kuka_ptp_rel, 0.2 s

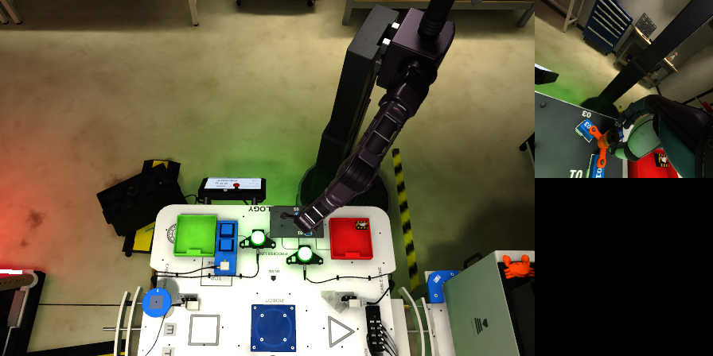R joints -29 85 -80 68 14 57 -25, -52 -476 87, 1 2 -100, -9 100 2, 30, tips 13 17 105, 20 60 106, 5 60 105, -8 33 56, -18 33 50. Torso joints 880. Base. Camera 93 -1065 1523, -22 40 -89, 87 49 0

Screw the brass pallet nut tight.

PTP_REL {A1 5.12, A2 2.17, A3 1.46, A4 6.98, A5 -24.86, A6 -10.03, A7 2.61}
GRIP(30.2)
